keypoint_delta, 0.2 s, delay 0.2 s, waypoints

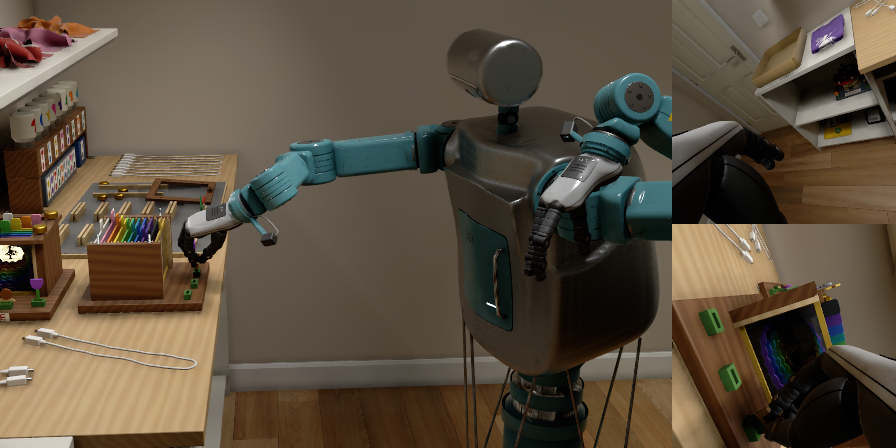R -261 577 1639, -26 86 43, -96 -20 -19, 0, tips 14 40 124, 23 53 125, 6 54 126. L 297 392 1122, 0 100 0, 73 0 68, 96, tips 15 12 123, 21 -106 124, 4 -106 125. Base. Camera 638, 0 30 96, 100 -1 0

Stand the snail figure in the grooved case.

R476490523541519462531524464t501515495i499493497m500492496 L500500501500500498499499499 B500500500
